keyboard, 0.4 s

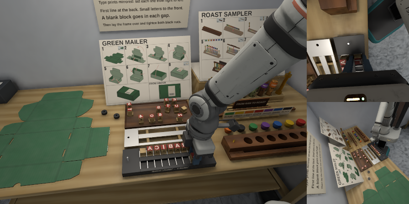R 127 481 306, 0 100 0, 11 0 -99, 27. Base. Camera 521, -1 63 77, 100 1 0

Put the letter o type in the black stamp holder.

> r7
